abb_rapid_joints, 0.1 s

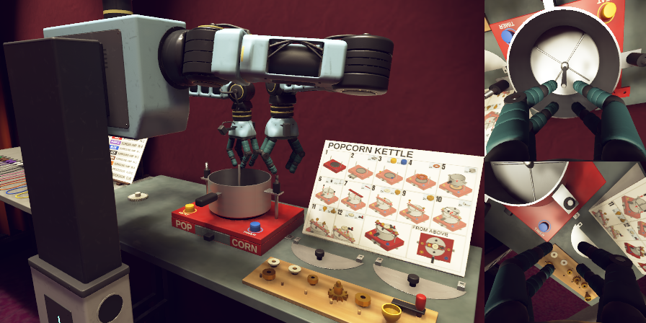R joints 78 75 -89 135 80 -85 106, 343 -246 1052, 0 0 -100, 70 -71 0, 34, tips 19 -25 131, 19 25 131, -19 25 131, -19 -25 131. L joints 78 5 -91 85 -102 86 157, 424 -64 1022, 0 -1 -100, 22 97 -1, 21, tips 18 18 131, 19 -19 131, -19 -17 131, -19 17 131. Torso joints 839. Base. Camera -460 -686 1301, 79 56 -25, 57 -82 -1
T_ROB_R: MoveAbsJ [77.7,74.7,-88.9,134.9,79.9,-84.8,106.0], vmax, fine, tool0;
T_ROB_R: g_MoveTo 33.7;
T_ROB_R: Set_thumb [18.5,-24.9,130.9];
T_ROB_R: Set_index [18.6,25.1,131.0];
T_ROB_R: Set_middle [-18.6,24.6,130.8];
T_ROB_R: Set_ring [-18.6,-24.5,130.6];
T_ROB_L: MoveAbsJ [77.9,5.3,-91.4,84.6,-102.1,85.7,156.9], vmax, fine, tool0;
T_ROB_L: g_MoveTo 20.7;
T_ROB_L: Set_thumb [18.4,18.4,131.0];
T_ROB_L: Set_index [18.6,-18.5,131.2];
T_ROB_L: Set_middle [-18.6,-17.4,131.2];
T_ROB_L: Set_ring [-18.6,17.4,131.2];
Set_torso [838.9];
Set_base [0.0,0.0,0.0];

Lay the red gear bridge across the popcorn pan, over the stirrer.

T_ROB_R: g_MoveTo 33.8;
T_ROB_R: Set_thumb [18.5,-24.7,130.9];
T_ROB_R: Set_middle [-18.6,24.0,130.9];
T_ROB_R: Set_ring [-18.6,-24.2,130.7];
T_ROB_L: MoveAbsJ [80.2,5.6,-89.2,85.9,-99.9,88.5,157.4], vmax, fine, tool0;
T_ROB_L: g_MoveTo 20.5;
T_ROB_L: Set_thumb [18.4,18.4,130.7];
T_ROB_L: Set_index [18.6,-18.3,131.6];
T_ROB_L: Set_middle [-18.6,-17.7,131.3];
T_ROB_L: Set_ring [-18.6,17.7,131.3];
Set_base [-0.2,-0.1,0.0];
